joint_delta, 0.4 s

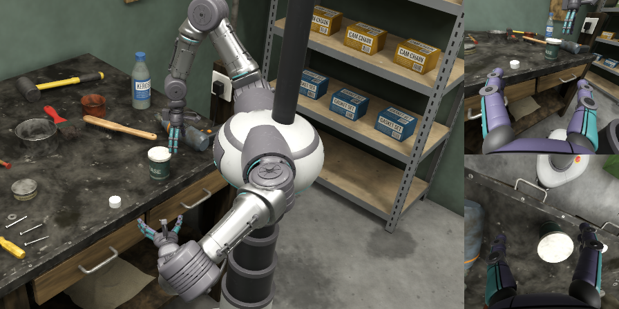R joints 152 24 -17 135 -30 -18 -70, 210 -266 124, -7 8 -99, 29 96 5, 83, tips 0 -50 96, 8 49 97, -8 49 97. L joints 77 49 45 116 65 -37 -101, 247 34 92, 22 -97 -10, -98 -22 2, 83, tips 0 50 96, 8 -49 97, -8 -49 97. Torso joints 323. Camera 210 1005 990, -10 -81 -58, -99 6 8

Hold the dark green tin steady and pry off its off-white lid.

R493545517417587397558500 L389407643502740598260500
